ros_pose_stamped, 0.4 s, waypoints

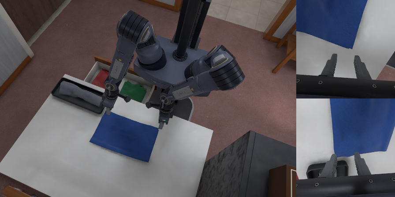R 408 -253 885, 24 -8 -97, 97 8 23, 39. L 379 33 880, 26 1 -97, -94 -24 -25, 38. Base. Camera 808 71 1940, -45 -13 -88, -36 93 5
right_pose: {position: {x: 0.4075, y: -0.2534, z: 0.8855}, orientation: {x: 0.675, y: 0.727, z: 0.053, w: 0.114}}
right_gripper: {position: 0.0387}
left_pose: {position: {x: 0.3790, y: 0.0330, z: 0.8796}, orientation: {x: -0.781, y: 0.611, z: -0.099, w: 0.083}}
left_gripper: {position: 0.0381}
base: {forward: 0.0000, left: 0.0000, turn_left: 0.000}

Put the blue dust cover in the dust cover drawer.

right_pose: {position: {x: 0.4277, y: -0.2332, z: 0.9124}, orientation: {x: 0.647, y: 0.761, z: 0.035, w: 0.041}}
right_gripper: {position: 0.0437}
left_pose: {position: {x: 0.3881, y: 0.0362, z: 0.9014}, orientation: {x: -0.837, y: 0.540, z: -0.075, w: 0.046}}
left_gripper: {position: 0.0441}
base: {forward: 0.0001, left: 0.0002, turn_left: 0.000}
